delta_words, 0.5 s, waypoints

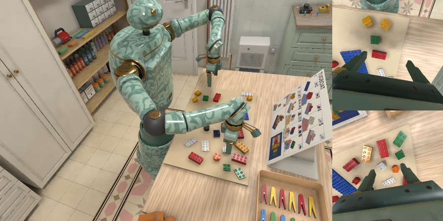R 189 715 518, 0 100 1, -46 1 -89, 70. L 191 702 989, 0 100 0, 46 0 89, 110. Base. Camera 834, -9 68 73, 99 13 0

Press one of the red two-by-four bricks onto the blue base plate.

R right 44 down 58 near 14 close 22 L right 1 down 1 B500500500
